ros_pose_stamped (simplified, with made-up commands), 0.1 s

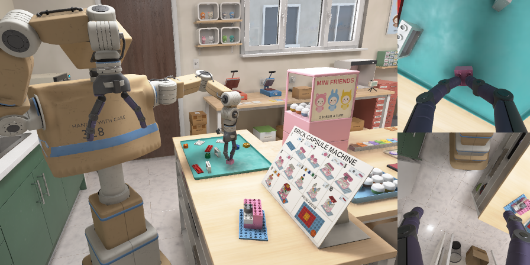R 342 -55 418, 0 0 -100, 0 100 0, 126, tips 0 -74 146, 0 74 147. L 116 580 62, -1 1 -100, -20 98 1, 6, tips 0 10 146, 0 -12 147. Base. Camera 1002 -282 629, -76 57 -33, 61 79 -4
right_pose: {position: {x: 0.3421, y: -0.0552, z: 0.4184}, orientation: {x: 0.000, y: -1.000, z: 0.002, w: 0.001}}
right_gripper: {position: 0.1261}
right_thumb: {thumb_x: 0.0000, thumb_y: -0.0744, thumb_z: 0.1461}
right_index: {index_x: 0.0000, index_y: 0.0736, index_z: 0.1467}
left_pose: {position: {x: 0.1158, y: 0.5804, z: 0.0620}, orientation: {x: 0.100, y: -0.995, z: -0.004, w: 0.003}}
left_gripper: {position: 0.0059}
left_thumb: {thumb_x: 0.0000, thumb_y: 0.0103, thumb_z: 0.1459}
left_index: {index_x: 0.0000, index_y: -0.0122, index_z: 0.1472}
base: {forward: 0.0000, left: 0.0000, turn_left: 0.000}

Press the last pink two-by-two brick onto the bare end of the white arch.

right_pose: {position: {x: 0.3424, y: -0.0554, z: 0.4183}, orientation: {x: 0.000, y: -1.000, z: 0.001, w: 0.001}}
left_pose: {position: {x: 0.1483, y: 0.5555, z: 0.0623}, orientation: {x: 0.126, y: -0.992, z: 0.001, w: 0.005}}
left_gripper: {position: 0.0000}
left_thumb: {thumb_x: 0.0000, thumb_y: -0.0045, thumb_z: 0.1384}
left_index: {index_x: 0.0000, index_y: 0.0116, index_z: 0.1352}
base: {forward: 0.0001, left: 0.0000, turn_left: 0.000}
